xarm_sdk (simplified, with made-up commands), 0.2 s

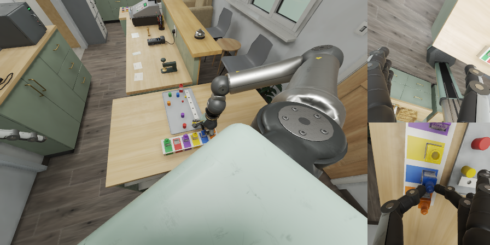R 305 -353 961, 6 2 -100, 99 -15 5, 13, tips 0 -14 143, 23 86 142, 0 17 146, -23 78 145. L 491 268 1253, 0 0 -100, 0 -100 0, 126, tips 0 76 145, 23 -74 147, 0 -74 147, -23 -74 147. Base. Head -38 57. Camera 110 -44 1579, 43 -33 -84, -62 -79 0
right.set_servo_cartesian([305.1, -353.2, 961.4, 177.0, -1.4, 81.4])
right.set_gripper_position(85)
right.move_thumb(0.0, -13.6, 143.2)
right.move_index(23.0, 86.2, 141.7)
right.move_middle(0.0, 16.7, 145.7)
right.move_ring(-23.0, 77.6, 145.0)
left.set_servo_cartesian([491.4, 268.1, 1253.2, -180.0, 0.2, 0.0])
left.set_gripper_position(850)
left.move_thumb(0.0, 75.7, 144.9)
left.move_index(23.0, -74.0, 146.6)
left.move_middle(0.0, -74.0, 146.6)
left.move_ring(-23.0, -74.0, 146.6)
base.move(0.0, 0.0, 0.0)
head.move(-38.0, 57.0)

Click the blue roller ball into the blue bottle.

right.set_servo_cartesian([305.3, -353.8, 971.2, 177.0, -1.4, 81.6])
right.set_gripper_position(117)
right.move_thumb(0.0, -19.2, 142.7)
right.move_index(23.0, 88.6, 139.8)
right.move_middle(0.0, 20.7, 145.2)
right.move_ring(-23.0, 81.6, 142.9)
left.set_servo_cartesian([491.1, 268.3, 1253.2, -180.0, 0.2, 0.0])
base.move(-0.1, 0.1, 0.0)
